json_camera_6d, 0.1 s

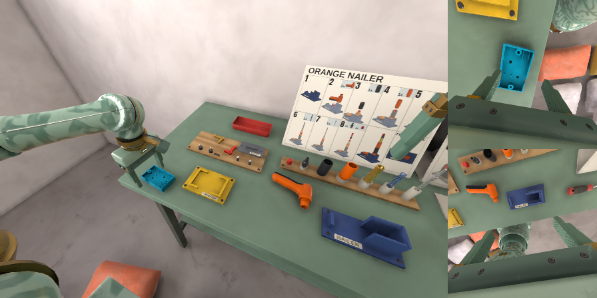R 321 18 228, 0 73 68, 92 27 -29, 110. L -227 74 500, -1 73 68, -50 58 -64, 76. Base. Head 24 43. Camera 449, 0 -73 -69
{"right": {"position": [0.321, 0.018, 0.228], "rotation": [0.400, -0.624, 0.671, 0.916, 0.270, -0.295], "gripper": 0.110}, "left": {"position": [-0.227, 0.074, 0.500], "rotation": [0.866, 0.346, -0.362, -0.501, 0.585, -0.638], "gripper": 0.076}, "base": [0.000, 0.000, 0.000], "head": [0.412, 0.756]}

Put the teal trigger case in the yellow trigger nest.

{"right": {"position": [0.321, 0.018, 0.229], "rotation": [0.400, -0.624, 0.671, 0.916, 0.271, -0.295], "gripper": 0.110}, "left": {"position": [-0.218, 0.079, 0.515], "rotation": [0.861, 0.351, -0.368, -0.508, 0.581, -0.636], "gripper": 0.076}, "base": [0.000, 0.000, 0.000], "head": [0.411, 0.756]}
